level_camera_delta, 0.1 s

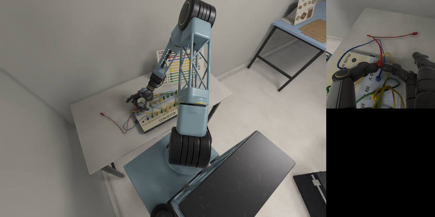R -191 881 556, -55 68 -49, -67 0 75, 7, tips 0 -17 158, 30 94 177, 0 12 161, -30 93 177. Base. Head -37 58. Camera 971, 0 85 53, 100 0 0

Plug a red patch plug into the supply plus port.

R500506500500500500493t500507496i500500500m500487493r500501500 B500500500
